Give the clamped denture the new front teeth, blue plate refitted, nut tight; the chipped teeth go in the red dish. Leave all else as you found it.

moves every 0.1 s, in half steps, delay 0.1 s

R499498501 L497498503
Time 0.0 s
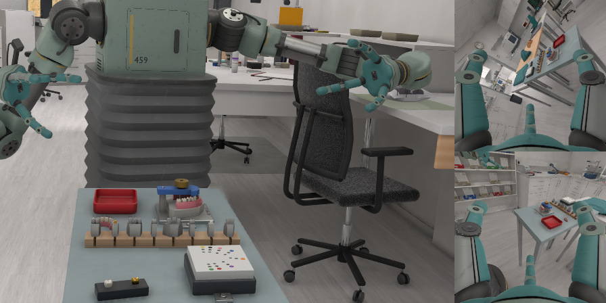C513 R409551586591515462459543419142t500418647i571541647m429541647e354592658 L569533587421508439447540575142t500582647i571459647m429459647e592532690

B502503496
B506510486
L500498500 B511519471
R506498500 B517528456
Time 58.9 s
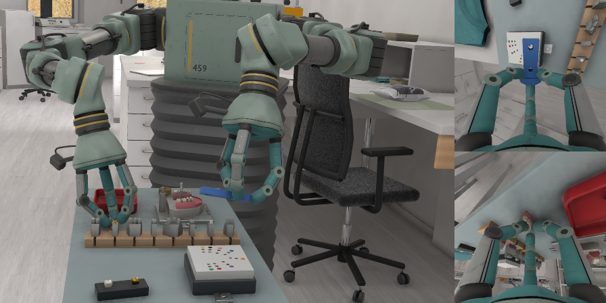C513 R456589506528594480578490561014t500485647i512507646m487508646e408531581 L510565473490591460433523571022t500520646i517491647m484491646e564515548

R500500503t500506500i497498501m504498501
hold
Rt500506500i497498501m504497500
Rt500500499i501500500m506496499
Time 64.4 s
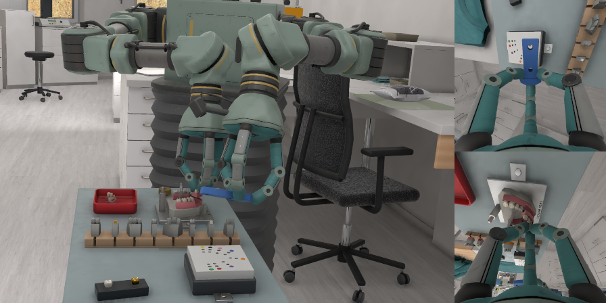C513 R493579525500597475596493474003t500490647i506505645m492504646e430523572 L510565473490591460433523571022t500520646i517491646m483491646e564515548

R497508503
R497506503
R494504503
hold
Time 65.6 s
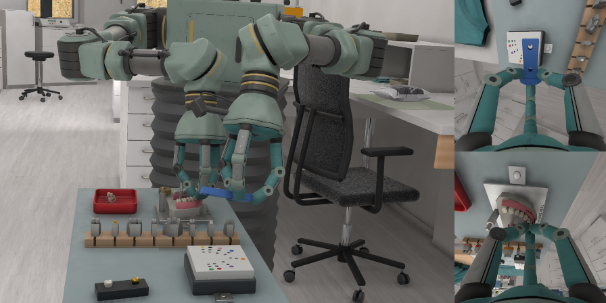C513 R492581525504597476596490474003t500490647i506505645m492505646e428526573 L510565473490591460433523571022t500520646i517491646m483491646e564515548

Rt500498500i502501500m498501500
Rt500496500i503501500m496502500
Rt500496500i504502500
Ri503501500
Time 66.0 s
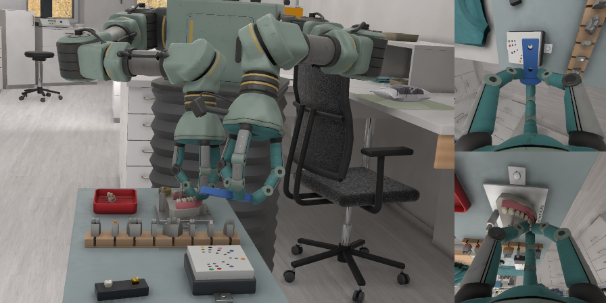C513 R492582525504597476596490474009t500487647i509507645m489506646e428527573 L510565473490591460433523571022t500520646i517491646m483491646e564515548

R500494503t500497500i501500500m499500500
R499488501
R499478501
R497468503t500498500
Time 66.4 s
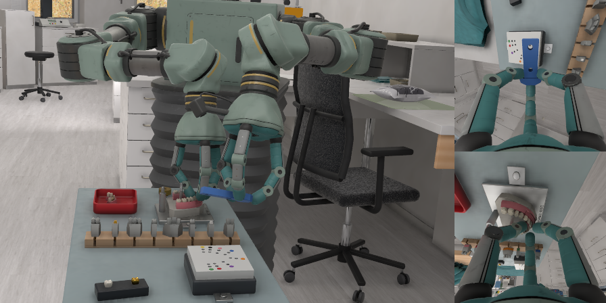C513 R492581525504597476596490474012t500485647i510507645m488506646e428526573 L510565473490591461433523571022t500520646i517491646m483491646e564515548

R497458503
R497454503t500499501 Lm508504496
R500460503t500501500i502500501m500501500
R500468503i502501501m499501500
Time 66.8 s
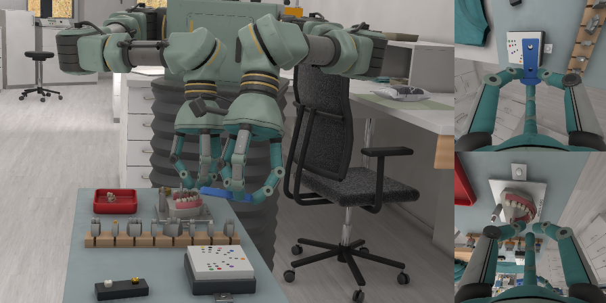C513 R492575525504597475596490474013t500483647i510507645m488506646e428521572 L510565473490591461433523571022t500520646i517491646m483491646e564515548

R501480504i503501501
hold
hold
hold
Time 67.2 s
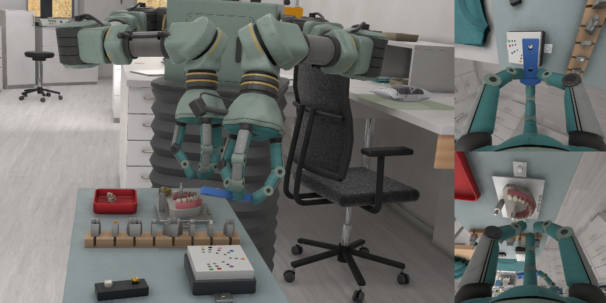C513 R492572525504597476596490474015t500484647i513508646m487507646e428519572 L510565473490591460433523571022t500520646i517491646m483491646e564515548

R491496514499490501500t500496500i504502501m496503501 L492494518503500500500
R481492529497476506500t500491500i508504501m492505501 L486490535507500499500
R466488552496454510500i508504500 L476482564513500496500
R454484571493438515500 L465478588519500493500
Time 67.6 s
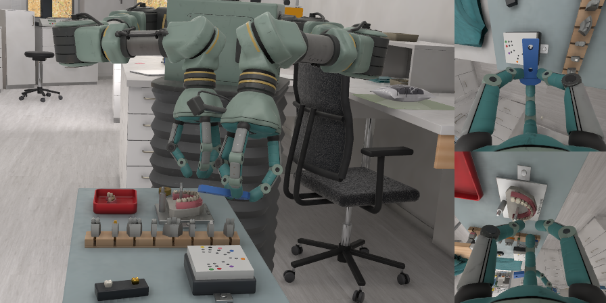C513 R490571528504597474599492486028t500477647i518511647m481511647e423518573 L508564478490593464433521572022t500520646i517491646m483491646e565514548

R444486586492424518500 L456478608521502493500
R441490595490418521500 L452484618524502494500t501492497i490507495m509505496
R440498596491416522500 L453492619526500492500t501491496i489508494m510506495
R441506595490416524500 L453498616526500492500t501490496i487509493m512507494e469498496
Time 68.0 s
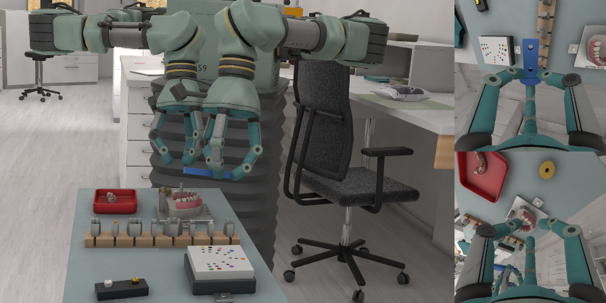C513 R480569544506595471594504534033t500475647i521512646m479512647e409513578 L500562497494597477435514575022t500520646i517491646m484491646e564509549

R444512589491422522500 L456508611524500494500t501489496e469506496
R450518581491428522500 L458516604523500495500m512507494
R462518564494444517500 L462530597523500495500t501490496i488508494m511506495
R473514545495460513500 L467536587520500495500t501492497i490506495m507504497
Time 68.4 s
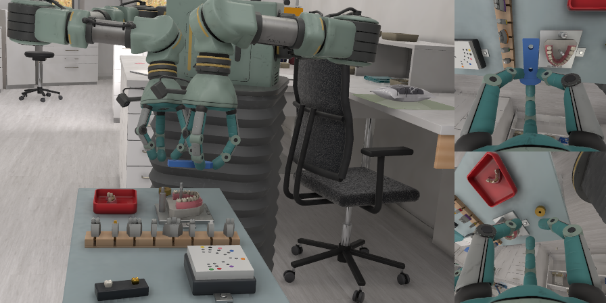C513 R471572558507594468569519570033t500475647i521512646m479512647e398510585 L493565516498600491435506576022t500520647i517491646m484491646e560510548

R485506525498480507500 L476538567516500496500
L482536550511500497500
L491530528
R503498503500500500500 L497520514
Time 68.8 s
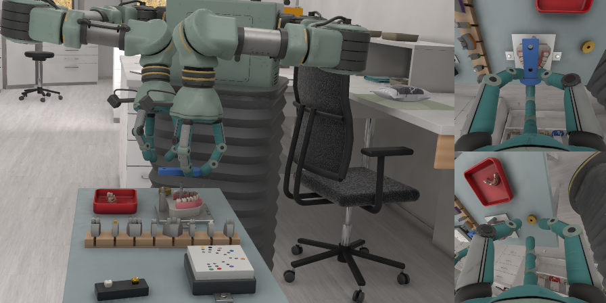C513 R468573561507594468561521576033t500475647i521512646m479512647e395510586 L489572526500600499435501576022t500520647i517491646m483491646e556514548

L501510504
hold
hold
hold
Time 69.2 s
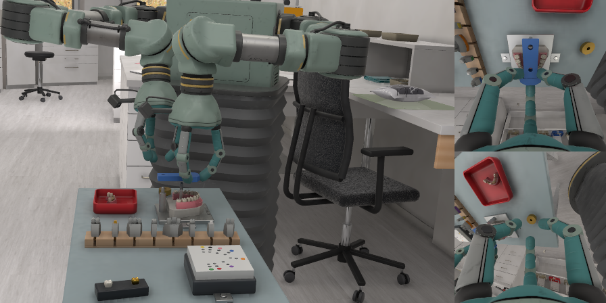C513 R469573561507594468561521576033t500475647i521512646m479512647e395510586 L489573526500600499435501576022t500520647i517491646m483491646e556515548

hold
hold
R503498500
L503498500
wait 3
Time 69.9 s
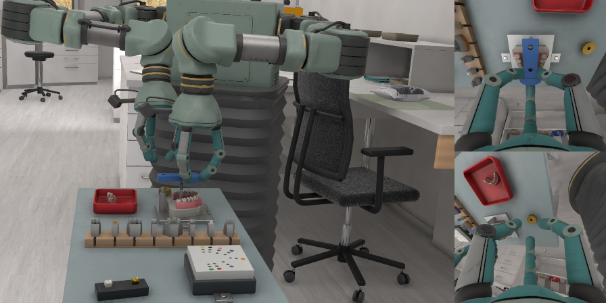C513 R469573560507594468561521576033t500475647i521512646m479512647e396510586 L489573526500600499435501576022t500520647i517491646m483491646e557515548

R501498501500492503500 L503498503501500501500
R501498501498482507500 L501500504
R501498501497464514500 L501502504
R503496503495450518500 L500504503501502501500
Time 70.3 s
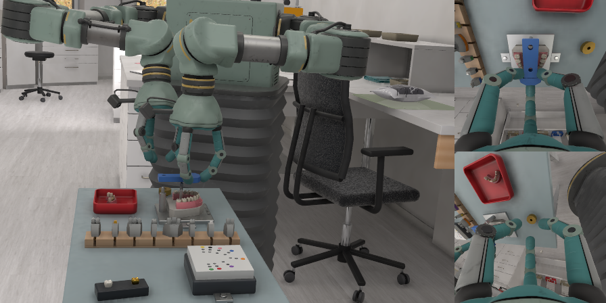C513 R469574560507594468553524581033t500475647i521512646m479512647e396509586 L489574526499600499435500576022t500520647i517491646m483491646e557516548

R501496504495440521500 L501506501
R500498503495436521500 L501506501
R500498503495434521500 L501508501
R500498503495432524500 L501508501
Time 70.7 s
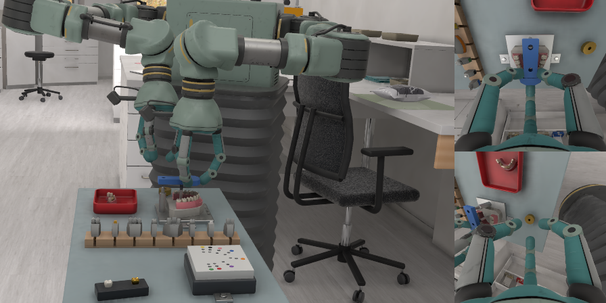C513 R469574560507594468510531594033t500475647i521512646m479512647e397504586 L489576526498600500436499577022t500520647i517491646m483491646e557517548

R501496501495432524500 L501508501
R501498501495432524500e510464499 L500508503
R501498501495434521500 L501510504
R501498501494432522500 L501510504
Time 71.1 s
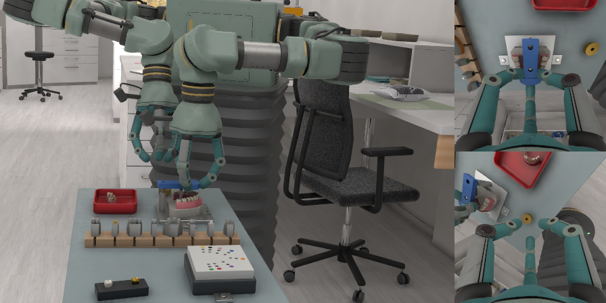C513 R469573560507594468467533589033t500475647i521512646m479512647e398498586 L489578526498600500436499577022t500520647i516491646m483491646e557518548

R501498504495432524500 L501510504
R501498504495432524500 L501508501t500494497i493505496m506503497
R500496503495434524500 L501506501t500498499i498502499m502501499
R500498503494434522500 Lt500501500i501500500m499500500
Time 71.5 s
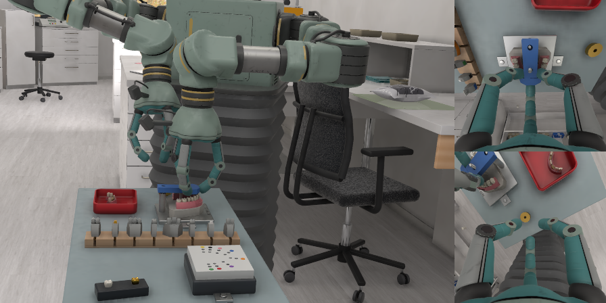C513 R469574560507594468434528569033t500475647i521512646m479512647e400492586 L489579526498600500436499577023t500520646i517491646m483491646e557519548

R500498503494432522500 L500500503t500502500i502499500m498499500
R503498503497432523500e513468502 Lt500503500i503498500m497498500
R501496501495432524500 L500494503t500504500i503498500m496498500
R501496501495432524500 L501486501t500507500i506497500m495497500
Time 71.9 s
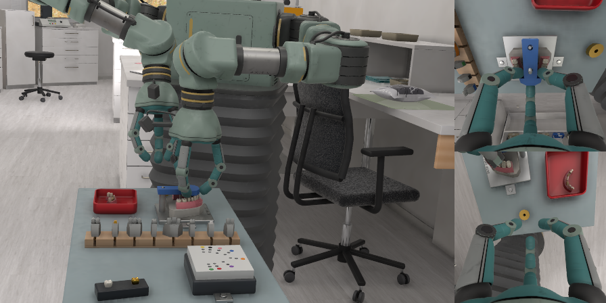C513 R469574561507595468408519535033t500475647i521512646m479512647e403487586 L489580526499600500436499577029t500523647i520489647m480489646e557520548

R500496503494432522500 L501472501t500504500i504497500m496497500
R500498503495432524500 L501460501
R500498503495434524500 L501458504
R501498501495434524500e523468501 L501464504e494486500
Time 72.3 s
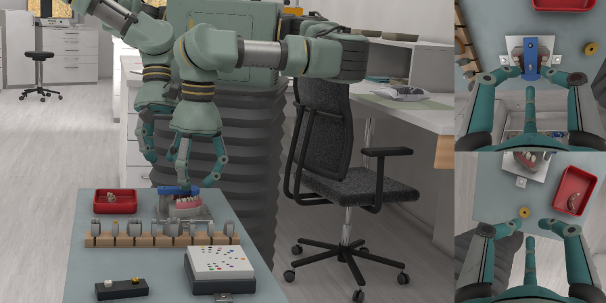C513 R469573560507594468400505494033t500475647i521512646m479512647e406481586 L489574526498600500436499577038t500528647i524486647m477487646e557516548

R501498501495434521500 L501476504
R500498503497432523500 L501488501
R500498503497432523500
R500498503495432524500e527468502
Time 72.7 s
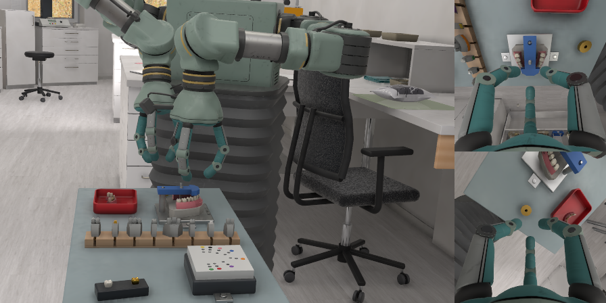C513 R469573560507595468411492455033t500475647i521512646m479512647e409476587 L489572526498600500436499577039t500528647i524486647m476486647e557515548

R500498503494432522500
R500496503494432522500e513486502
R501498504494432522500
R500498503495434524500e501502499
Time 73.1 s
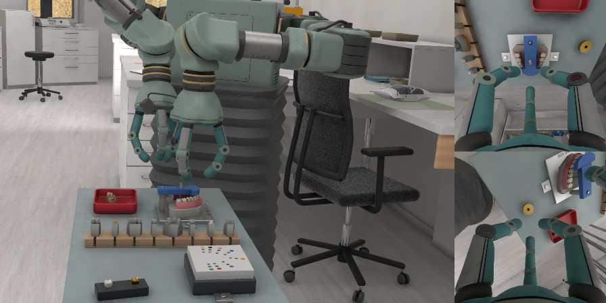C513 R469573560507594468443477421033t500475647i521512646m479512647e412472587 L489572526498600500436499577039t500528647i524486647m476486647e557515548

R500498503495434524500e504500499
R501498501495432524500e496506498
R501498501495432524500e499502499
R500498503494432522500e496504498
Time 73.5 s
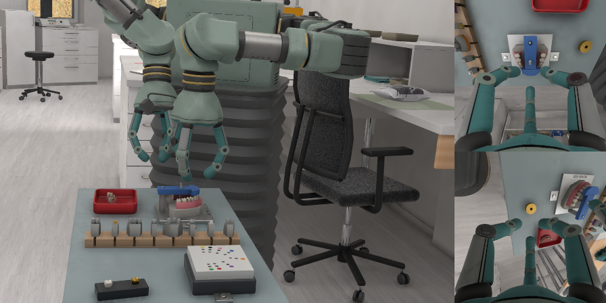C513 R469573560507594468478470407033t500475647i521512646m479512647e413472587 L489572526498600500436499577039t500528647i524486647m476486647e557515548

R500498503495436521500e499504499
R500498503497440520500
R500498503497452517500e501502499
R501498501498464513500e493510498
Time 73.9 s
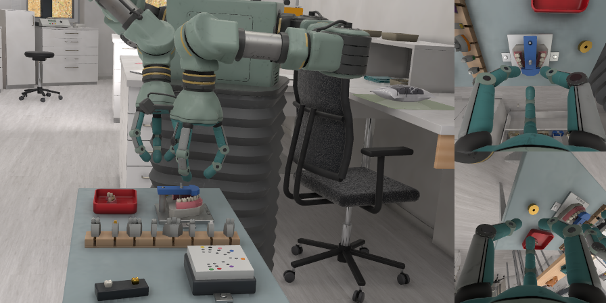C513 R469573560507594468517467407033t500475647i521512646m479512647e413471588 L489572526498600500436499577039t500528647i524486647m476486647e557515548

R503498503498480507500
hold
hold
R500496503
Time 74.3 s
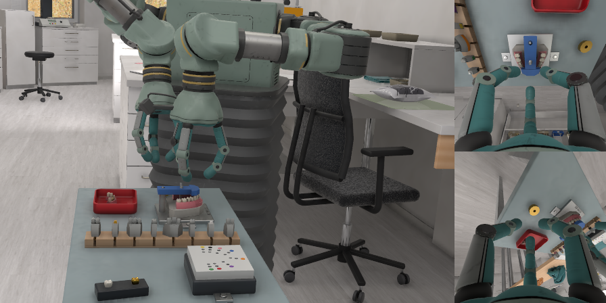C513 R469573560507595468526467409033t500475647i521512646m479512647e412472587 L489572526498600500436499577039t500528647i524486647m476486647e557515548

hold
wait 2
R503502497507500502500e502510493 L507490504499500499500
R507504490515500505500e510512488 L518484505497500500500t500504500i504498500m496498500
R516510479530500508500e529518478 L547476505492500500500t500512500i511494500m489494500
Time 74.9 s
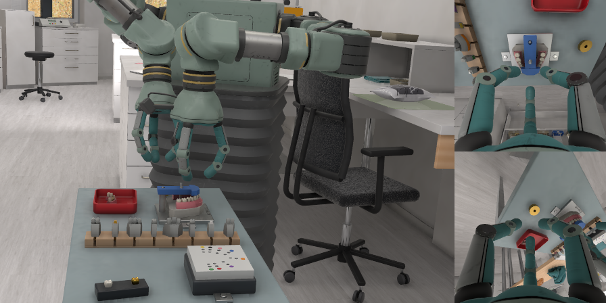C513 R469574559505596473527473407033t500475647i521512646m479512647e413473587 L491570526499600499436500577042t500529647i525485647m475486647e558514548

R523514472541500508500 L578476506489498500500t500515500i513493500m487492500
R528518474544500508500 L610476508483500500500
R525520479537500507500 L630480512480500500500
R517520489521500505500 L640484513480500500500
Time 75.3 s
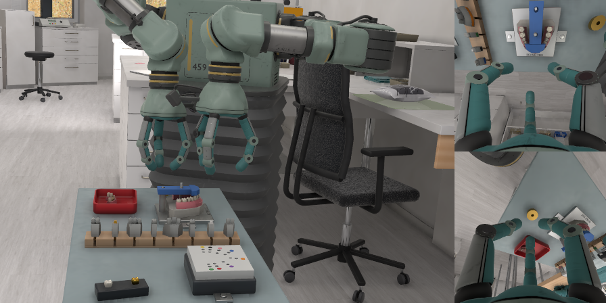C513 R473577556501600495527495404033t500475647i521512646m479512647e420477582 L507567527499599490436507576068t500543647i536479647m464479647e575511550

R509516497510500502500 L641486515480500500500i501499500e636498547
L640484513479500498500e632498557
R497502503 L637484513479500498500e626502565
L631486513479500498500
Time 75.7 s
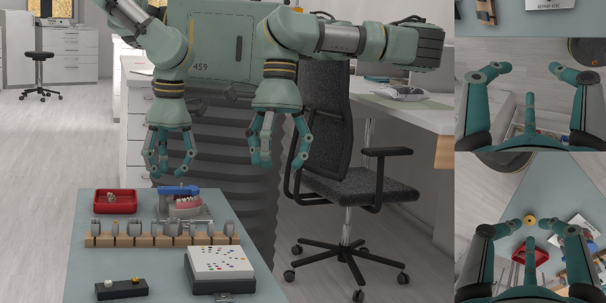C513 R474580555500600500527500404033t500475647i521512646m479512647e422480580 L532565529499597477436517575069t500543647i537479647m463478647e600511561

L623484510480500500500
L597490509484500498500
L571492507490498498500
R497498503 L535494505
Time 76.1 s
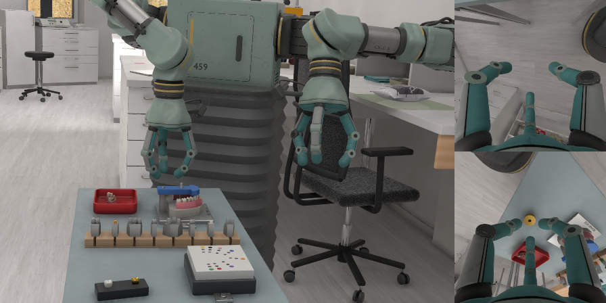C513 R474580555500600500527500404033t500475647i521512646m479512647e422480580 L551563530499595467436525572070t500543647i537479647m463478647e617511573

hold
hold
hold
hold
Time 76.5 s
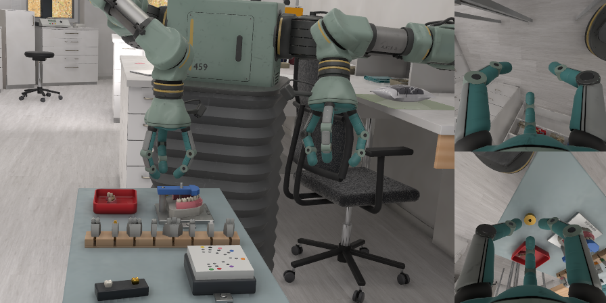C513 R474580555500600500527500404033t500475647i521512646m479512647e422480580 L552563530500594467435525572070t500543647i537479647m463478647e618511575

hold
hold
hold
R496496504 L497496503
hold
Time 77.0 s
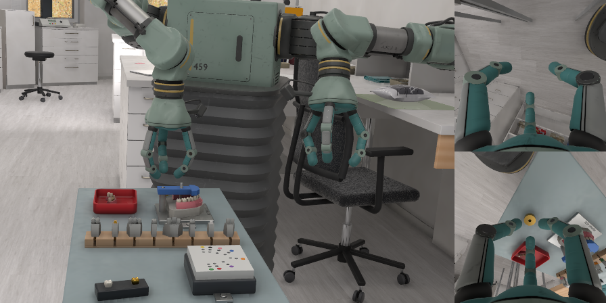C513 R474580555500600500527500404033t500475647i521512646m479512647e422480580 L552563530500594467435525572070t500543647i537479647m463478647e618511574

hold
R500498503
hold
R500498503
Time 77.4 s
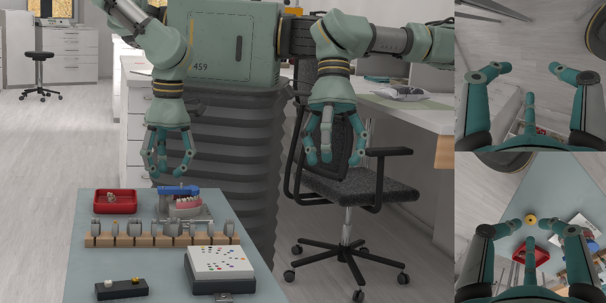C513 R474580555500600500527500404033t500475647i521512646m479512647e422480580 L552563530500594467435525572070t500543647i537479647m463478647e618511574

R498502504
R498508504
R498520504
R500532503
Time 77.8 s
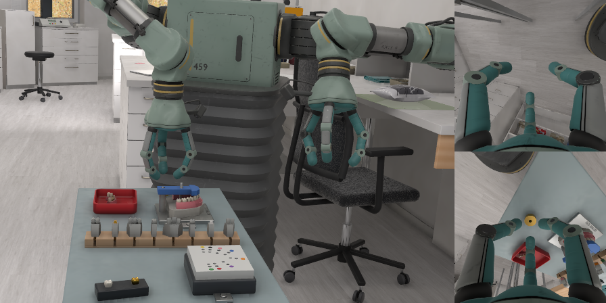C513 R474582555500600500527500404033t500475647i521512646m479512647e422481580 L552563530500594467435525572070t500543647i537479647m463478647e618511574

R499540501
R499538501
R499530501500500500500t500506500i496498500m505497500
R500520503
